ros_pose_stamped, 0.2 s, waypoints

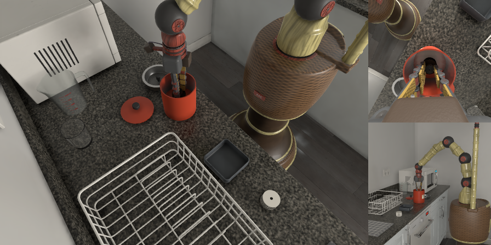R 557 -126 1021, -1 0 -100, 84 55 -1, 24. Base. Camera 888 324 1666, -33 -43 -84, -75 66 -4
pose: {position: {x: 0.5574, y: -0.1265, z: 1.0214}, orientation: {x: -0.475, y: -0.880, z: 0.004, w: 0.002}}
gripper: {position: 0.0238}
base: {forward: 0.0000, left: 0.0000, turn_left: 0.000}

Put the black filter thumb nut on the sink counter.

pose: {position: {x: 0.5576, y: -0.1267, z: 1.0249}, orientation: {x: -0.448, y: -0.894, z: 0.004, w: 0.002}}
gripper: {position: 0.0145}
